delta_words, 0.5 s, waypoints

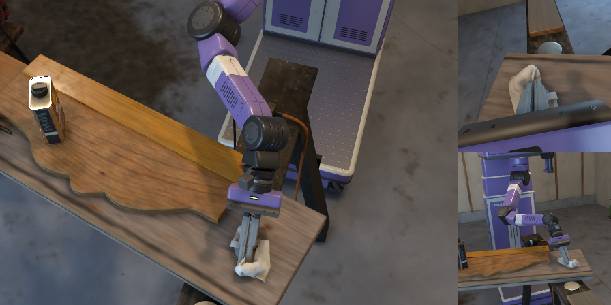R 31 1142 517, -15 67 -72, -98 0 21, 3. Camera 1959, 0 83 56, 100 0 0

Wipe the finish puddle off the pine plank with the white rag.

R left 21 down 3 away 26 tipaway 0 open 2
